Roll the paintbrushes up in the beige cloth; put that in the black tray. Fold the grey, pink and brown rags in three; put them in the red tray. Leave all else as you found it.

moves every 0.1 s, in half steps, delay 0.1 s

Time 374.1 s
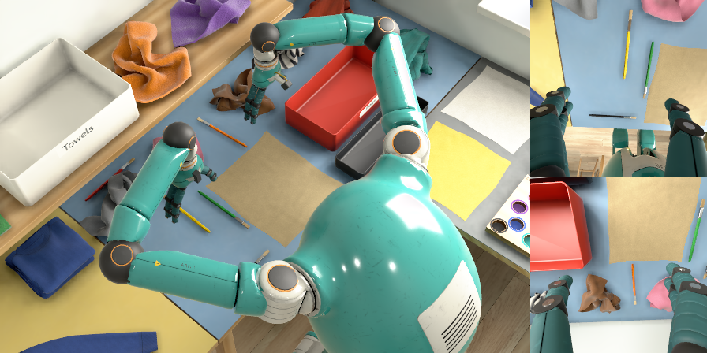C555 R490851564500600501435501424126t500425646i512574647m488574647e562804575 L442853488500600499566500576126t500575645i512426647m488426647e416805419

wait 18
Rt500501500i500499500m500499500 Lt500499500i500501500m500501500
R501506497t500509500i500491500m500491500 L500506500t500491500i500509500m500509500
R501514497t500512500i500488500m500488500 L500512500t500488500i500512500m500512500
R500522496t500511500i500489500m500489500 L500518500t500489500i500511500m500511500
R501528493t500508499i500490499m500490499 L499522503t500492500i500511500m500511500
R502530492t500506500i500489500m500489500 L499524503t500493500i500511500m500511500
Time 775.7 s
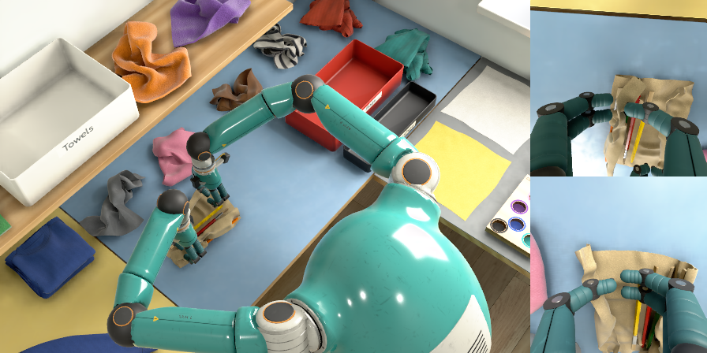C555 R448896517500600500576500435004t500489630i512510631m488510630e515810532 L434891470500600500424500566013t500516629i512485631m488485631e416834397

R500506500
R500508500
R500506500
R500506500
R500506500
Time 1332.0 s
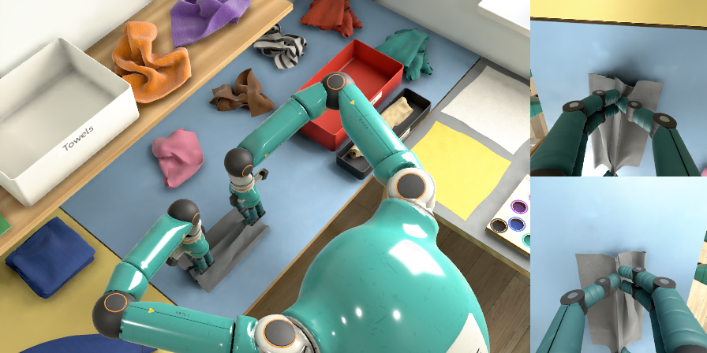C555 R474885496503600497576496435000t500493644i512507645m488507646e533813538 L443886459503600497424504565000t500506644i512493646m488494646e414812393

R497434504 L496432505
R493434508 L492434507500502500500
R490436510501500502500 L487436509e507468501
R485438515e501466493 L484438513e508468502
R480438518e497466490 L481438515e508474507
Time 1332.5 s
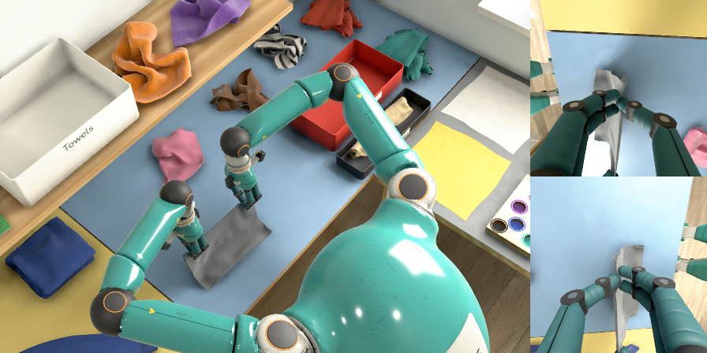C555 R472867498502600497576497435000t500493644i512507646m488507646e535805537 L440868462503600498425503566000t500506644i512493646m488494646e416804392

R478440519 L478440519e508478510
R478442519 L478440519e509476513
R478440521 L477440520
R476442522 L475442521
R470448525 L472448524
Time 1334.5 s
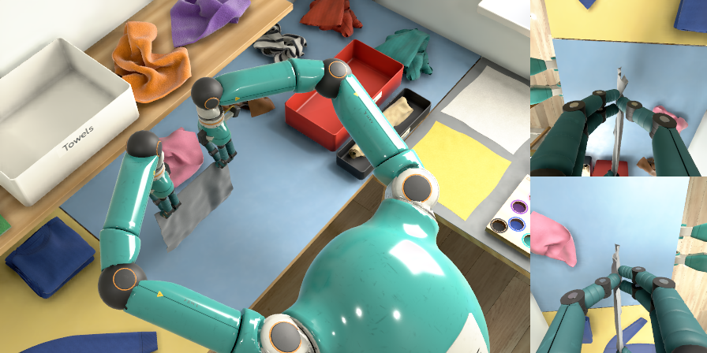C555 R459842510502600498575497434000t500493644i512507646m488507646e529795531 L427842473503600498425503566000t500506644i512493646m488494646e421795401

hold
L498500501
R498506501 L496506502
R495512503 L496512505
R491520505 L494520506
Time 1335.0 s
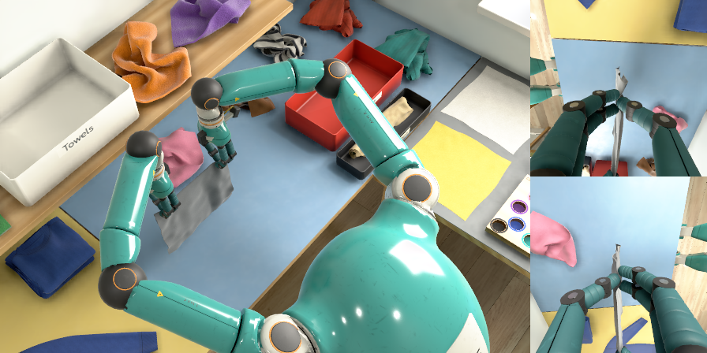C555 R458843510502600498575497434000t500493644i512507646m488507646e528796531 L427843474503600498425503566000t500506644i512493646m488494646e420796401

R491526505 L493524508500498500500
R493528504 L493528508
R496526502501500497500 L496526505
R501526497m500494498 L502526499
R505524493500500500500 L506524494
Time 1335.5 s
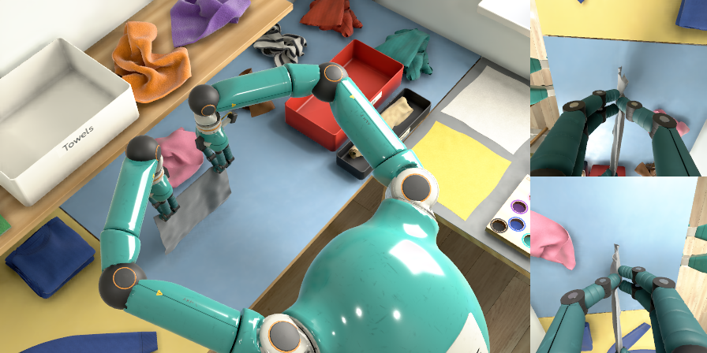C555 R457850511503600498575496434000t500494644i512507646m488507646e527799531 L426850475503600498424503565000t500506644i512493646m488494646e420799402

R510522490 L510524490
R514522488i500493498 L514522488
R516522487 L516522487
R516520487 L516522487
R517520486t500508496m500494497 L516520487
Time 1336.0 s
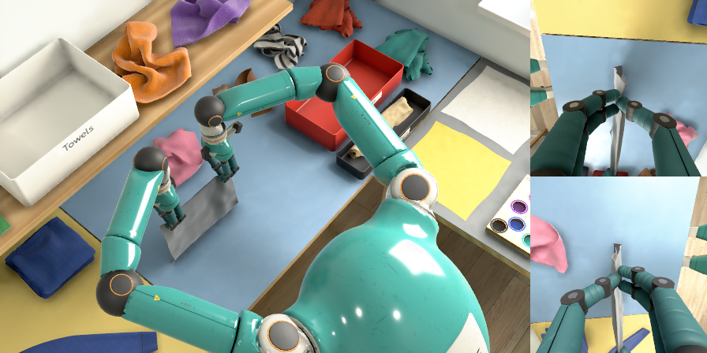C555 R461856508503600498575496434000t500493644i512507646m488506646e529801533 L429856472503600498424503565000t500506644i512493646m488494646e418801399

R517520486 L516518484
R517520486 L516520484
R517520486 L517520486e498498488
R517520486 L517520486
R517520486 L517518486
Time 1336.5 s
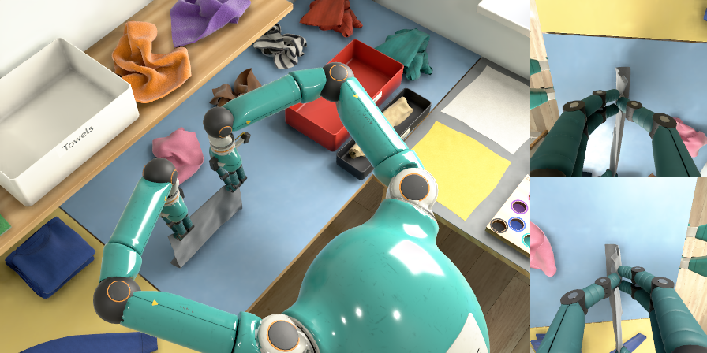C555 R465861504503600498575497434000t500493644i512507646m488506645e531803535 L434862468502600498424503565000t500506644i512493646m488494646e417802396

R516520484 L516520484
R516520484e506500503 L516522484
R517520486 L517520486
R519518485 L517520486
R519520485 L517520486
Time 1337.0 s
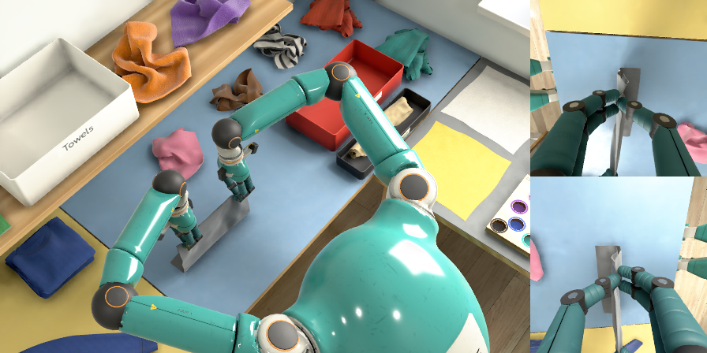C555 R470867499503600498575496434000t500493644i512507646m488506645e533804536 L439867464502600498424503565000t500506644i512493646m488494646e416803393

R517520486 L516520484
R517520486 L516520484
R517520486 L517520486
R517520486 L517520486
R517520486 L517518486
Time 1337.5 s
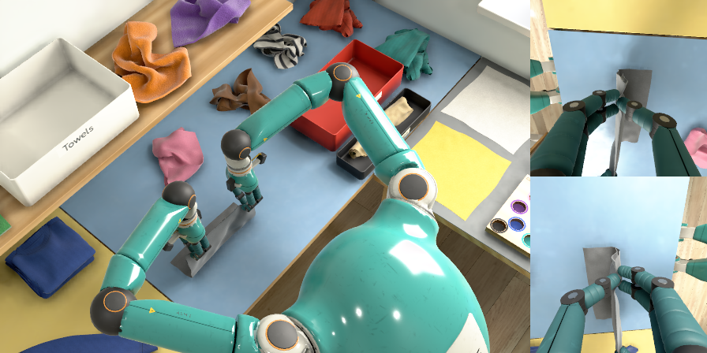C555 R475872495503600498575496435000t500493644i512507646m488506645e534806538 L443873460503600498424503565000t500506644i512493646m488494646e415805392

R514516488 L514516488
R510510492 L509512491
R504504495 L504506495
R502502499
R500500500
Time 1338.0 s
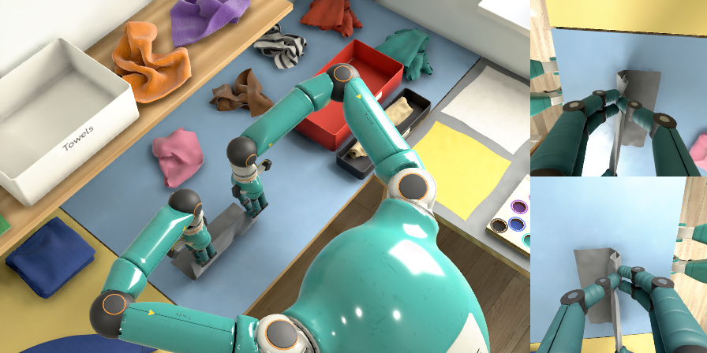C555 R477875493503600498575496434000t500493644i512507646m488506645e535807538 L445875458503600498424503565000t500506644i512493646m488494646e415806391

hold
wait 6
R498504501499500498500 L498504501497500499500
R497506504497500495500 L496508502495502496500
R494510506493500492500 L494510506493502492500
R489510508491500491500 L490510508492500490500
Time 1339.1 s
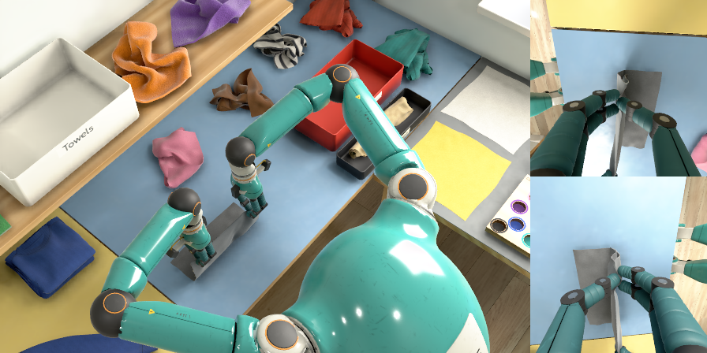C555 R477875494505600496575493435000t500493644i512507646m488506645e534809538 L445876458505600496425507566000t500506644i512493646m488494646e415808392

R486508512490500490500 L489508508490500490500
R484506513492500489500 L486508512490500490500
R484506513492500489500 L484506513492500489500
R484508513491500491500 L484508513492500489500
R484508513491500491500 L484508513491500491500
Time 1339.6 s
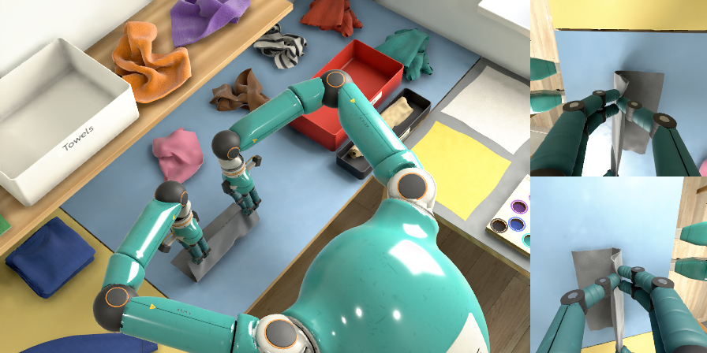C555 R473878497516598486574479436000t500493644i512507646m488506645e530813536 L441878461516598486426521564000t500506644i512493646m488494646e415811397

R484508513492500490500 L484510513491500491500
R484510513492500489500 L484510513492500490500
R486510512492500489500 L484510513492500490500
R486510512492500490500 L486510512491500491500
R486512512493500492500 L488512511491500491500
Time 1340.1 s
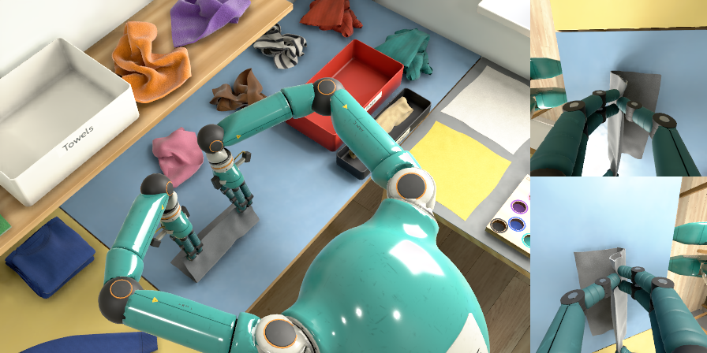C555 R469880500525595479571468438000t500493644i512507646m488506645e525817534 L438881464524595479428532562000t500506644i512493646m488494646e417815404

R488514511493500492500 L488512511493500492500
R489514508494500494500 L487514509494500494500
R489514508494500494500 L487514509494500494500
R488514511493500492500 L490514510493500492500
R488514511493500492500 L490516510493500492500
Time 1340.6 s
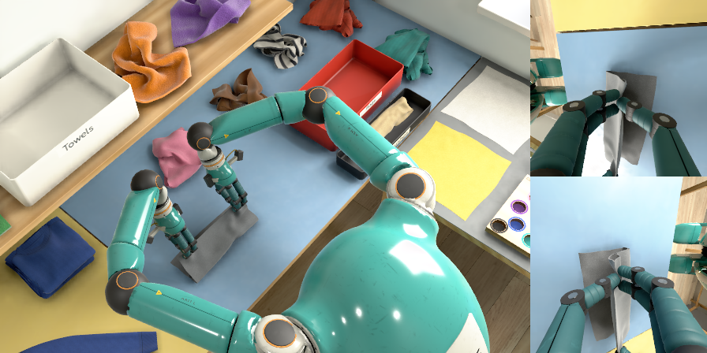C555 R466884503531591473569459440000t500493644i512507646m488506645e520821530 L435884467531591473431541560000t500506644i512493646m488494646e418819410

R487516509494500494500 L489516508494500494500
R489516508494500494500 L490516510495500496500
R490516508494500494500 L490516508495500496500
R492518507495500496500 L490518508495500496500
R493518508498500496500 L492518507495500496500
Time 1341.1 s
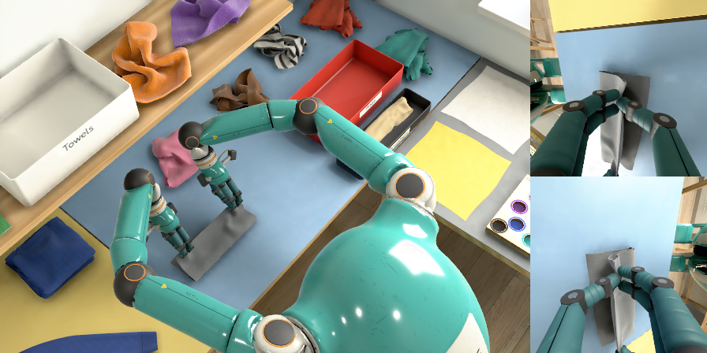C555 R463888505537587468566451443000t500493644i512507646m488506645e515826526 L432888469536588468434548558000t500506644i512493646m488494646e421824416

R493518508498500496500 L492518507495500496500
R492518507497500495500 L492518507497500495500
R493516504 L494514506498500496500
R495510503499500498500 L496510505497500499500
R499504503t500508497
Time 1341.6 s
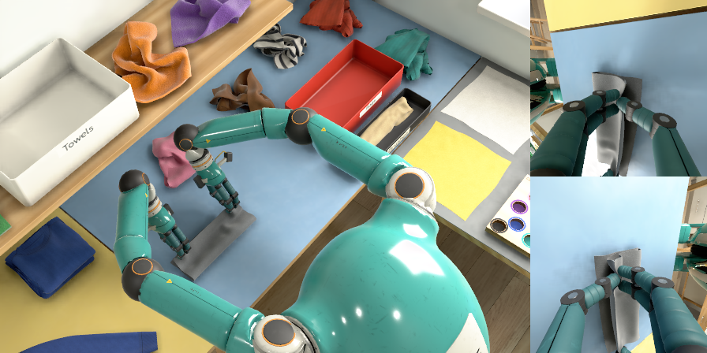C555 R461892507540585466564448444000t500493644i512507646m488506645e511829522 L430893471539585466436552556000t500506644i512493646m488494646e424828420

L500502500
R500500500500500500500
Ri500493497
hold
L500500500499500498500
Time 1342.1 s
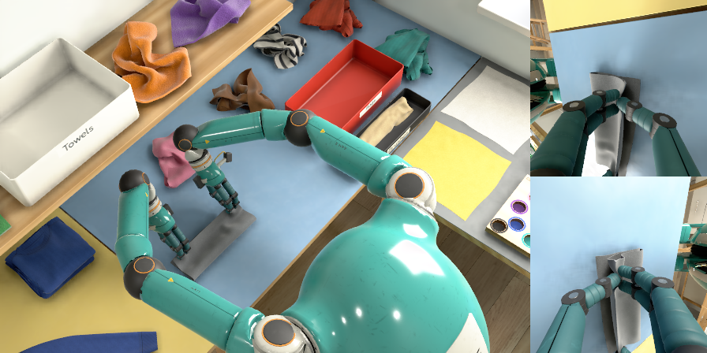C555 R461892507540585466564447444000t500494644i512507646m488506646e511830522 L430893471539585465435552556000t500506644i512493646m488494646e424828420

hold
hold
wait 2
R498502501
L498502501
R496502502 L497502504502500499500
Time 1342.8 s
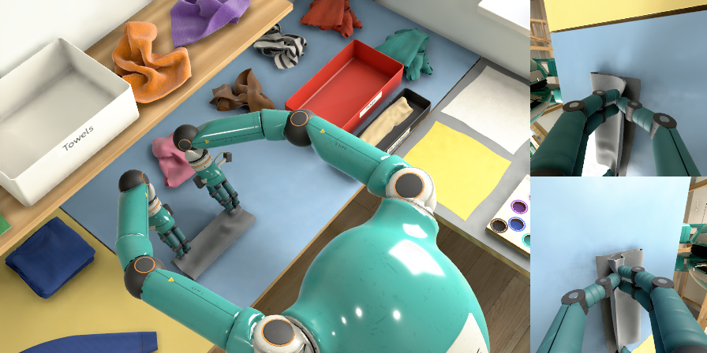C555 R461893507540585466564447444000t500494644i512507646m488506646e511830522 L430893471540585465436553555000t500506644i512493646m488494646e424828421

R497502504498500501500 L497502504
R496504502 L497502504
Rm500493498 L498502501499500498500
hold
Rt500508496
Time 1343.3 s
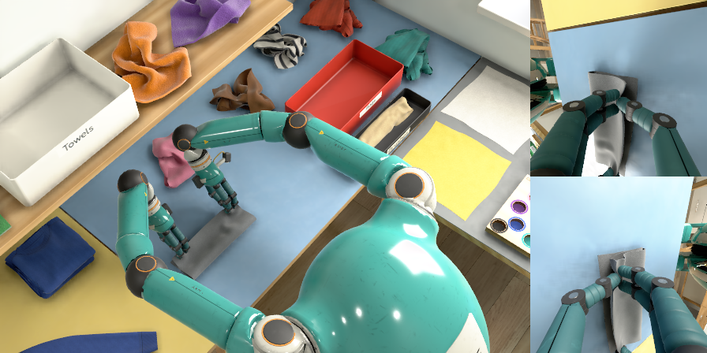C555 R460893508540585465564447445000t500494644i512507646m488506646e510830521 L429894472541584465436554555000t500506644i512493646m488494646e425829422

Rm500493497 L500500500
Rt500509496
hold
R498500501t500506498i500495498m500496498 Lt500496498i500504498m500503498
Rt500499500i500501500m500502500 L498500501501500502500t500502500i500498500m500498500
Rt500494500i500505500m500505500 Lt500506502i500495501m500494501
R499498503t500494501m500505500 L498500501501500502500t500508502i500493501m500493501
Rt500492501i500506500m500507501 L500500500501500502500t500507502i500494501m500494501
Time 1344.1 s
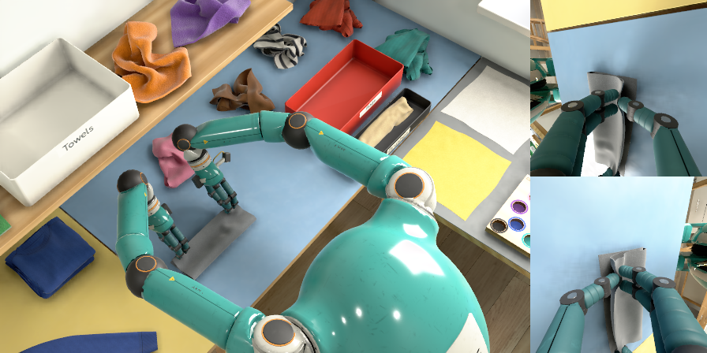C555 R460893508540585465564447444003t500489645i512510646m488510646e510830521 L429894472540585466436553556004t500511645i512490646m488489646e424828421

R500500500503500501500 L498500501501500502500t500505500i500496500m500496500
R500500500t500495500i500504500m500505500 L498500501501500502500t500504500i500496500m500496500
Rm500503500 L498500501501500502500
Li500498500
L500500500
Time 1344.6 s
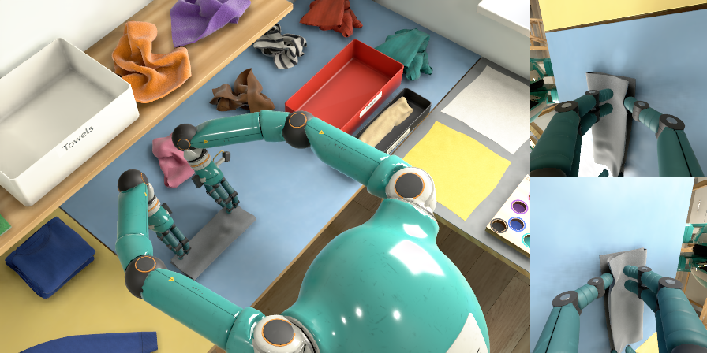C555 R460893508539585466564448444016t500483645i512515646m488516647e510830521 L429894472539586466435551556016t500517646i512484647m488484646e424828421

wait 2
R495500503502500504500i500501500 L496498505504500503500
R490498508507500508500t500498500i500503500m500502500 L493498508507500508500t500502500i500498500m500498500
R487494509509500513500 L490494510510500510500
R487494509513500516500t500497500i500503500m500503500 L488492511512500514500t500503500i500497500m500497500
R489488506513500516500 L491486509513500516500
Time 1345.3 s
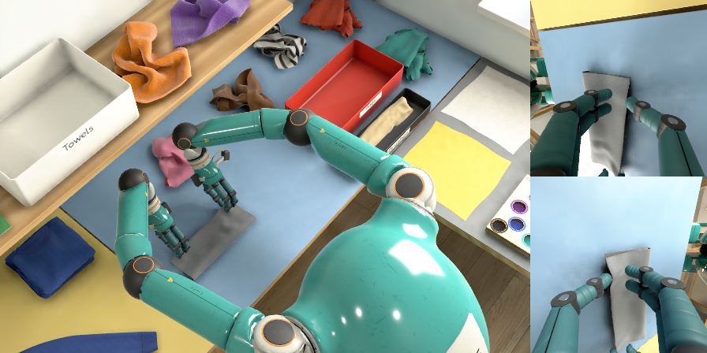C555 R458892510533590471568456441020t500481645i512518646m488517647e512827523 L427893474534590471432544559019t500519646i512482647m488482646e423825419

R494484501514500517500t500497500i500503500m500503500 L497482506516500516500t500503500i500497500m500497500
R496480497514500517500 L502480504516500516500e484466467
R499478494514500517500t500498500i500503500m500503500e523464522 L505478502514500517500t500503500i500497500m500497500
R501480490513500516500 L508480498513500516500m500498500
R507484487511500512500t500498500m500502500 L513484495511500512500
